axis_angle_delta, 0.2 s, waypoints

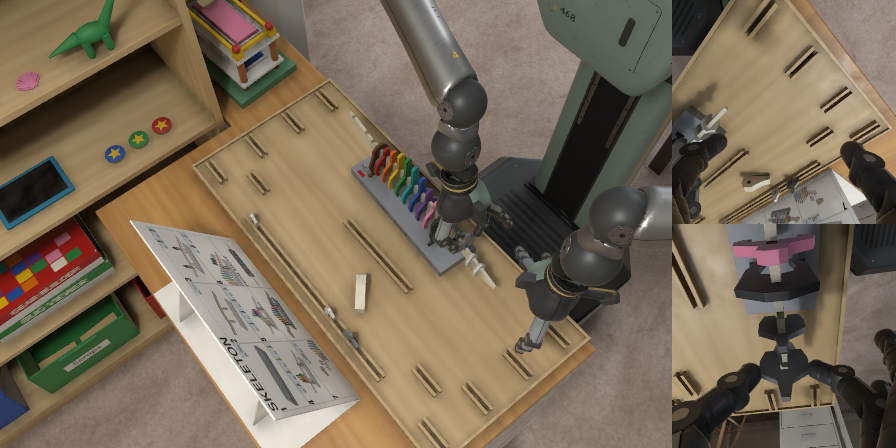R 488 99 134, 0 26 -97, -100 5 1, 36, tips 0 -28 144, 23 78 145, 0 27 146, -23 80 144. L 534 279 202, 11 -14 -98, 76 65 0, 93, tips 0 56 145, 23 -102 129, 0 -54 147, -23 -102 129. Base. Camera 971 438 1258, -25 -40 -88, -79 61 -5

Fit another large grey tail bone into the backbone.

right position: 0.0 0.2 -0.5; rotation: -0.88 0.20 0.43 1.1; gripper: 2.2; thumb: 0.0 1.2 -0.3; index: 0.0 0.0 0.0; middle: 0.0 -1.8 -0.5; ring: 0.0 0.0 0.0
left position: 0.0 0.0 0.0; gripper: 9.4; thumb: 0.0 0.0 0.0; index: 0.0 0.0 0.1; middle: 0.0 0.0 0.0; ring: 0.0 0.0 0.0
base: 0.0 0.0 0.0
